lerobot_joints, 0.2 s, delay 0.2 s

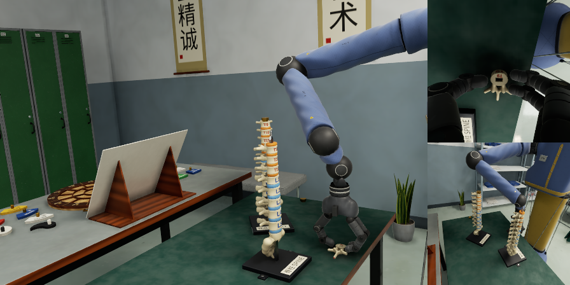R joints 79 10 -127 119 -59 -27 29, 419 22 16, 0 0 -100, -97 24 0, 39, tips 0 -32 158, 15 30 160, -15 30 160. Torso joints 795. Base. Camera 304 1236 596, 39 -90 -18, -92 -38 -7
{"j1.pos": 79.5, "j2.pos": 9.8, "j3.pos": -127.4, "j4.pos": 118.9, "j5.pos": -59.4, "j6.pos": -27.5, "j7.pos": 29.1, "grip.pos": 26, "thumb_x.pos": 0.0, "thumb_y.pos": -31.7, "thumb_z.pos": 158.3, "index_x.pos": 15.2, "index_y.pos": 29.8, "index_z.pos": 160.4, "middle_x.pos": -15.2, "middle_y.pos": 29.8, "middle_z.pos": 159.9, "t1.pos": 795.5, "forward.pos": 0.0, "left.pos": 0.0, "turn_left.pos": 0.0}

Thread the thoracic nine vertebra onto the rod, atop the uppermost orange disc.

{"j1.pos": 78.6, "j2.pos": 9.8, "j3.pos": -127.4, "j4.pos": 118.2, "j5.pos": -59.2, "j6.pos": -28.2, "j7.pos": 28.3, "grip.pos": 26, "thumb_x.pos": 0.0, "thumb_y.pos": -31.6, "thumb_z.pos": 158.3, "index_x.pos": 15.2, "index_y.pos": 29.3, "index_z.pos": 160.3, "middle_x.pos": -15.2, "middle_y.pos": 29.4, "middle_z.pos": 160.1, "t1.pos": 794.8, "forward.pos": 0.0, "left.pos": 0.0, "turn_left.pos": 0.0}
